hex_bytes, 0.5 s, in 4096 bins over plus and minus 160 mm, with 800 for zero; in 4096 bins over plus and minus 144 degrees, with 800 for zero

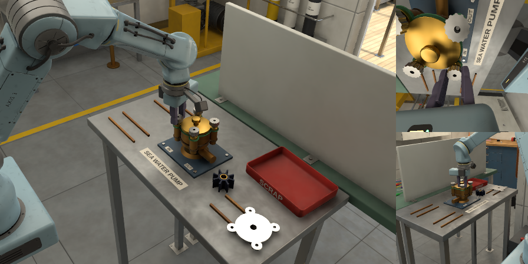R -35 601 848, 0 100 0, -54 0 -84, 25. Base. Camera 717, 3 60 80, 100 -4 0

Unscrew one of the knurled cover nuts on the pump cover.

81680B7FF80080177E723800800800
